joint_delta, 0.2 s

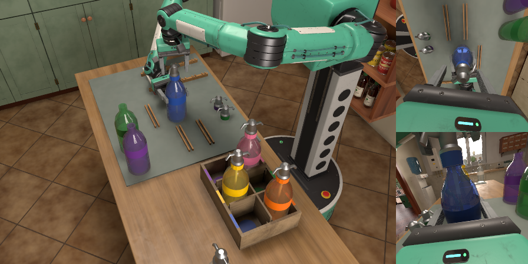R joints 83 37 -123 82 30 58 -138, 602 -70 121, -6 100 3, 100 6 1, 77. L joints 105 5 -102 80 -74 82 147, 600 -76 243, 0 0 -100, 97 -25 1, 75. Torso joints 701. Base. Camera 979 984 1055, -28 -64 -71, -91 42 -2

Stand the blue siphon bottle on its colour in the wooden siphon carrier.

R502501499501499498499490 L496497504492498505449471 B500500500
